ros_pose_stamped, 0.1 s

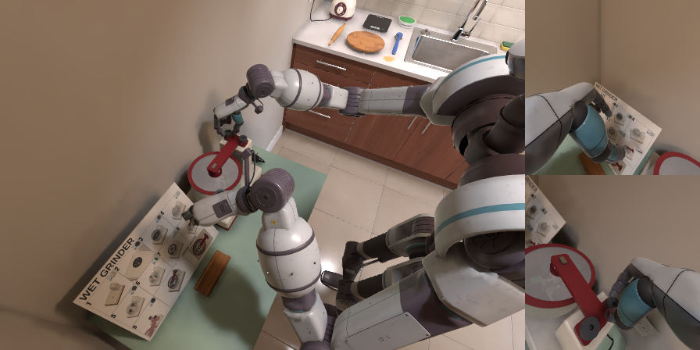R 734 -169 267, 0 0 -100, 94 34 0, 11, tips 20 37 153, 26 80 155, 8 56 78. L 636 214 365, 49 -30 -82, -55 -84 -2, 45, tips 21 -13 153, 21 -103 155, 9 -54 93. Base. Camera 384 512 1030, 16 -56 -81, -94 -34 4
right_pose: {position: {x: 0.7344, y: -0.1685, z: 0.2666}, orientation: {x: 0.576, y: 0.817, z: 0.000, w: 0.003}}
right_gripper: {position: 0.0108}
right_thumb: {thumb_x: 0.0198, thumb_y: 0.0370, thumb_z: 0.1526}
right_index: {index_x: 0.0261, index_y: 0.0804, index_z: 0.1546}
right_middle: {middle_x: 0.0085, middle_y: 0.0560, middle_z: 0.0785}
left_pose: {position: {x: 0.6357, y: 0.2143, z: 0.3651}, orientation: {x: 0.913, y: -0.276, z: 0.292, w: 0.076}}
left_gripper: {position: 0.0447}
left_thumb: {thumb_x: 0.0214, thumb_y: -0.0134, thumb_z: 0.1533}
left_index: {index_x: 0.0211, index_y: -0.1026, index_z: 0.1549}
left_middle: {middle_x: 0.0087, middle_y: -0.0544, middle_z: 0.0927}
base: {forward: 0.0000, left: 0.0000, turn_left: 0.000}

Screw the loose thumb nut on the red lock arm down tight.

right_pose: {position: {x: 0.7367, y: -0.1745, z: 0.2666}, orientation: {x: 0.608, y: 0.794, z: 0.000, w: 0.003}}
right_gripper: {position: 0.0000}
right_thumb: {thumb_x: 0.0347, thumb_y: 0.0729, thumb_z: 0.1385}
right_index: {index_x: 0.0290, index_y: 0.0475, index_z: 0.1411}
right_middle: {middle_x: 0.0085, middle_y: 0.0555, middle_z: 0.0788}
left_pose: {position: {x: 0.6360, y: 0.2131, z: 0.3648}, orientation: {x: 0.913, y: -0.277, z: 0.291, w: 0.076}}
left_gripper: {position: 0.0451}
left_thumb: {thumb_x: 0.0215, thumb_y: -0.0131, thumb_z: 0.1533}
left_index: {index_x: 0.0220, index_y: -0.1021, index_z: 0.1549}
left_middle: {middle_x: 0.0087, middle_y: -0.0544, middle_z: 0.0929}
